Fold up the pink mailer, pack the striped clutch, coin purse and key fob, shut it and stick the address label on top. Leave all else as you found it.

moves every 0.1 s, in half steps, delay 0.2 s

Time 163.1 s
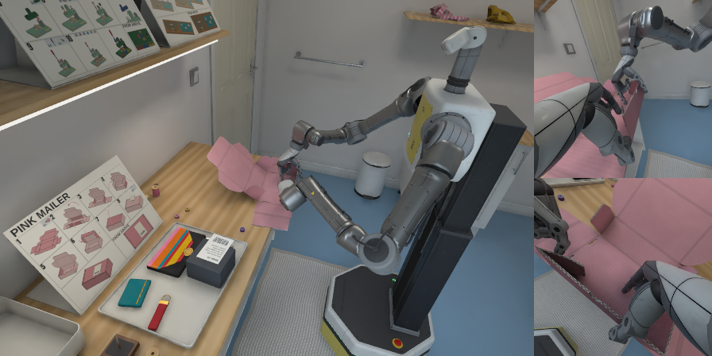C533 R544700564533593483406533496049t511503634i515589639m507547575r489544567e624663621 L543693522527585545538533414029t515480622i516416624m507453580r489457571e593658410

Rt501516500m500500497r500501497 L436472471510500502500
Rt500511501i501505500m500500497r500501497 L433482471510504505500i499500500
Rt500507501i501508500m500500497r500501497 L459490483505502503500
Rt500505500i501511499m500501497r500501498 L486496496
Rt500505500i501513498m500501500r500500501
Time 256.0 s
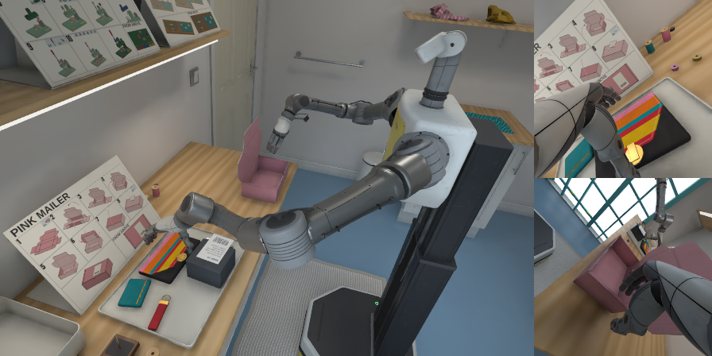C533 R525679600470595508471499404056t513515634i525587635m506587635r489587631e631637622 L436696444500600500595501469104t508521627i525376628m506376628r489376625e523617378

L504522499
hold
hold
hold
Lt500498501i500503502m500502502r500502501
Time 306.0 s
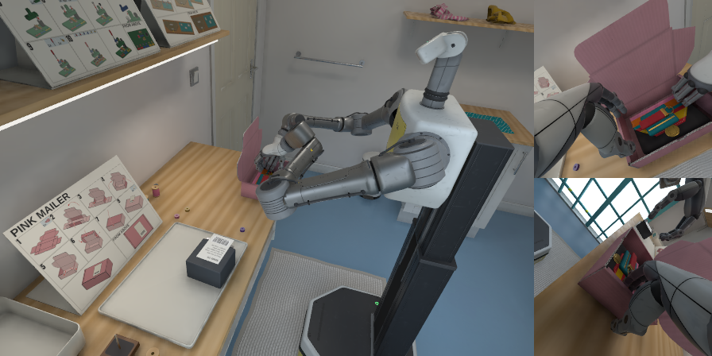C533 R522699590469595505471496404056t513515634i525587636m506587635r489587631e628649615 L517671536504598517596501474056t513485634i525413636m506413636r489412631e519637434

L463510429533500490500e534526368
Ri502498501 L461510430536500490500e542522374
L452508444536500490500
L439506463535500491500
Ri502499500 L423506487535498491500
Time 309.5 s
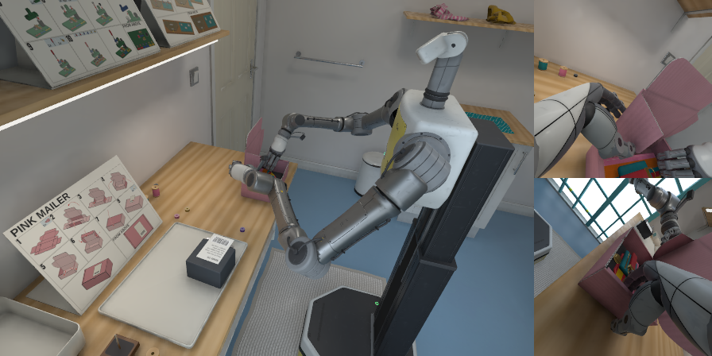C533 R522699590469595505471496404056t513515634i525587635m506587635r489587631e628649615 L493673541524541588596500473055t513486634i525415636m506415636r489415631e544667412

L504500507i500506500m500505500r500505500
L497500505i500506500m500505500r500505500
L495500504i500506500m500505500r500505500
L495500504i500506500m500505500r500505500
L495500504i500506500m500505500r500505500
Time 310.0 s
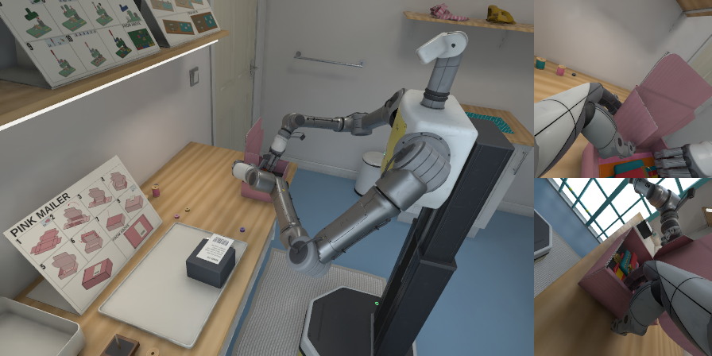C533 R522699590469595506471496404056t513515634i525587635m506587635r489587631e628649615 L494673543524541588596500473047t512487634i525424636m506423636r489423631e544668414

L494500505i500506500m500505500r500505500
L494500505i500504500m500505500r500505500
L495498504i500500499m500506500r500505500
L495498504m500506500r500505500
L495500504m500503500r500505500
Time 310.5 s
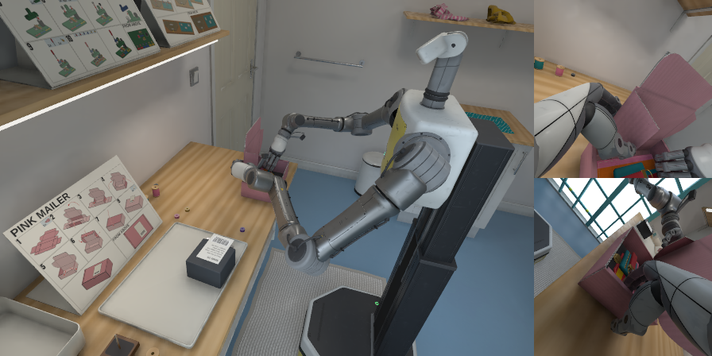C533 R522699590469595505471496404056t513515634i525587635m506587635r489587631e628649615 L493673544524541588596500473040t512489634i525433636m506431636r489431631e543667415

L497500503t501487499i500506499m500501499r500505500
Lt501487499
Lt501487499i499506499m500501499r500502499
Lt500490499i499506499m500504499r500503499
Lt500491499i499507499m500504499r500504499
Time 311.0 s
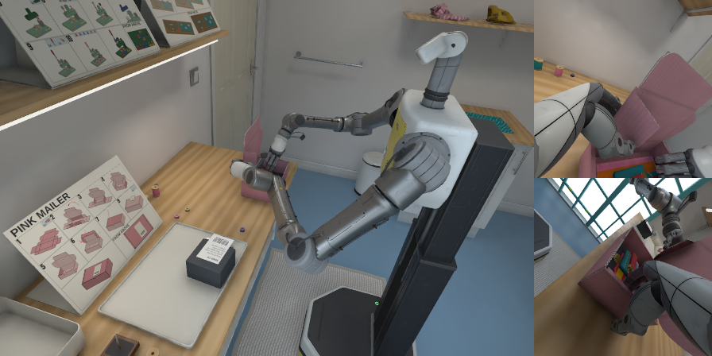C533 R522699590469595505471496404056t513515634i525587635m506587635r489587631e628649615 L492673545524541588596500473031t513482634i525436635m506435635r489437632e543667416

Lt500491499i499508498m500505499r500504499
Lt500490499i499508498m500505499r500504499
L501500502t499489498i499508498m500505499r500504499
Lt499489498i499508498m500505499
Lt499489498i499508498m500505499r500504499
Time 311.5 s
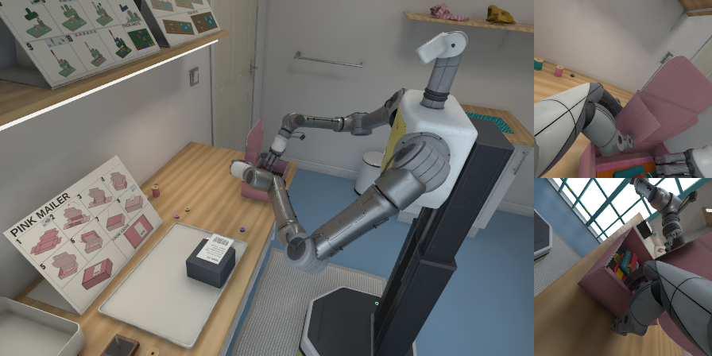C533 R522699590469595505471496404056t513515634i525587635m506587635r489587631e628649615 L492673545524541588596500474018t515475633i524442634m506440634r489440631e543667416

Ri502499502 Lt498489498i499508498m500505499
Lt498488497i499509497m500506498r500504499
Lt498488497i499509498m499507499
Ri502500500 Lt497486496i498509497m499507498r500504498
Lt497484496i498510497m499507498
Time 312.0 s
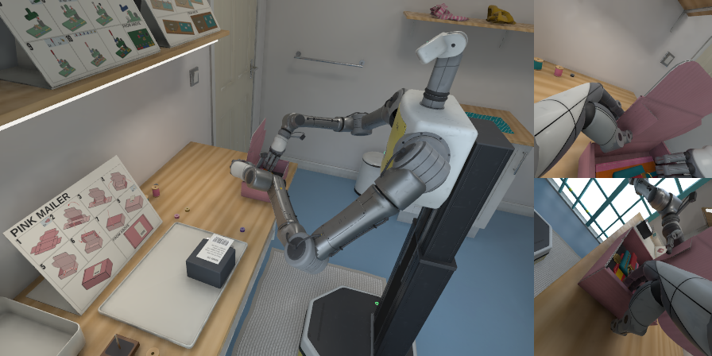C533 R522699590469595505471496404056t513515634i525586636m506587635r489587631e628649615 L492673545524541588596500474004t516467633i524448634m507445634r489444630e543667416

Lt498481494i497510496m500508497
L504500499t498487496i498506497m500505498r500502500
L510500497t500497499i499501499m500501499r500500501
L513502494t500500499i501498500m500499499r500499500
L512502492t500500499i501494502m500499500
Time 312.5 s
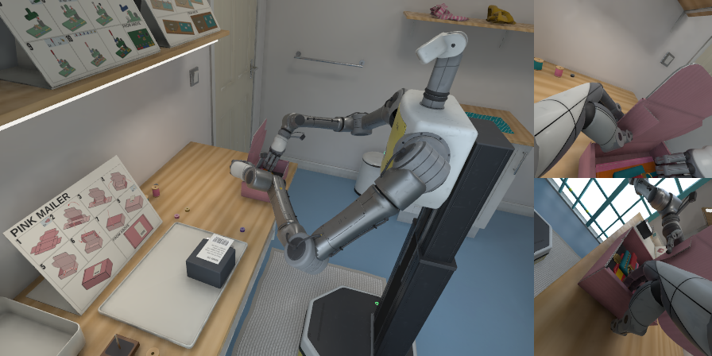C533 R522699590469595505471496404056t513515634i525587636m506587635r489587631e628649615 L492673545524541588596500474003t516468634i523450634m506448635r489445630e543667416

L507502486i501496501m500499500r500499499
L503502476t500499500i500498499m499500499r500500499
L498502464t500501500i500496499m499498498r500499499
Ri502499500 L496502453t499505500i500491498m499491500r500493499e496490456
R503506500 L494502447t499508500i501481499m500486499r500486499e495486449
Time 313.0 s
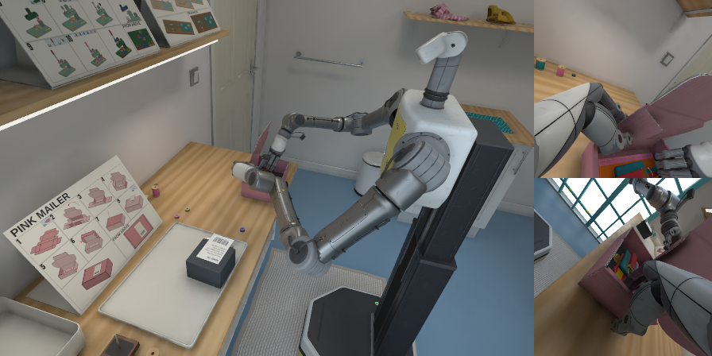C533 R522699590469595505471496404056t513515634i525587636m506587635r489587631e628649615 L494673542524541588596500474011t515472633i524447635m506442636r489439631e545668413

R504468499 L493502443t498510501i500479498m501480499r500488500e496484446
R504426499 L506498442t498510501i500473497r500488501e506488445
R506400500i499500500 L548492448t498510500i500484501m501488500r500489501e532506449
R510408512 L583492455t499509499m500492500r500488500e553522454
R519440550i498500500 L591494464497500503500t499505500i500501503r500492500e551524464
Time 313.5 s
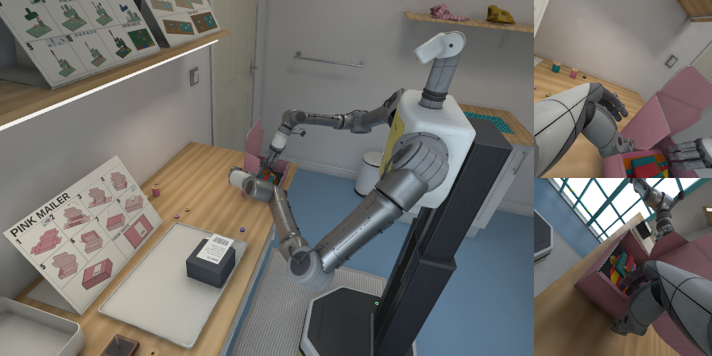C533 R522692591470595507471498404056t513515634i527587636m506587635r489587631e629646617 L493674529524541588597500474047t513483634i525420632m506420635r489424631e545666399

R520468570499504498500i499500500 L577496479490500503500t500501500m500498500
R513488549490516495500 L551500498477500507500
R505494522484526490500 L532506512469500510500t500498500
R504496507482530489500 L524506516465500512500t500497500
R505494503482530489500 L524506516465500512500
